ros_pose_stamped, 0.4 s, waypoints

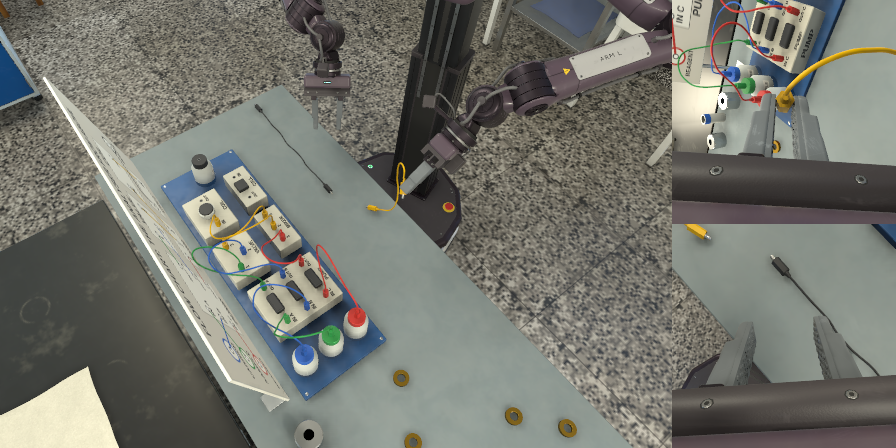R 386 -88 136, 45 30 -84, 54 -84 0, 46. L 532 208 264, 67 -32 -67, -70 0 -71, 12. Base. Camera 1091 399 1046, -44 -28 -85, -56 83 1
right_pose: {position: {x: 0.3863, y: -0.0881, z: 0.1360}, orientation: {x: -0.921, y: -0.271, z: -0.269, w: 0.082}}
right_gripper: {position: 0.0462}
left_pose: {position: {x: 0.5317, y: 0.2082, z: 0.2640}, orientation: {x: -0.601, y: 0.687, z: -0.374, w: 0.164}}
left_gripper: {position: 0.0125}
base: {forward: 0.0000, left: 0.0000, turn_left: 0.000}

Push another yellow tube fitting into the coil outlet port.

right_pose: {position: {x: 0.4204, y: 0.0127, z: 0.1134}, orientation: {x: -0.911, y: -0.300, z: -0.268, w: 0.089}}
left_pose: {position: {x: 0.5095, y: 0.1192, z: 0.2976}, orientation: {x: -0.587, y: 0.640, z: -0.482, w: 0.115}}
left_gripper: {position: 0.0000}
base: {forward: 0.0000, left: 0.0001, turn_left: 0.000}
